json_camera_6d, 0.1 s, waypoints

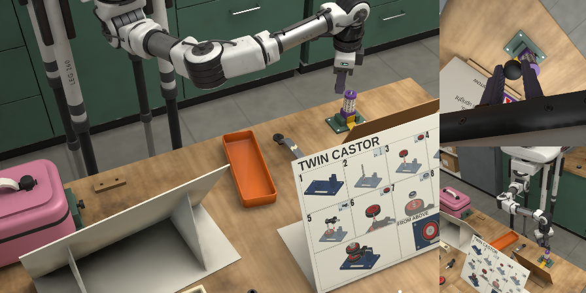R 312 -160 1472, 2 72 70, 20 -69 70, 25. Base. Camera 1055, -3 -73 -69
{"arm": {"position": [0.312, -0.160, 1.472], "rotation": [-0.980, -0.123, 0.157, 0.198, -0.685, 0.701], "gripper": 0.025}, "base": [0.000, 0.000, 0.000]}

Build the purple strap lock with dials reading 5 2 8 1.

{"arm": {"position": [0.345, -0.172, 1.483], "rotation": [-0.996, 0.080, -0.046, -0.088, -0.686, 0.723], "gripper": 0.000}, "base": [0.000, 0.000, 0.000]}
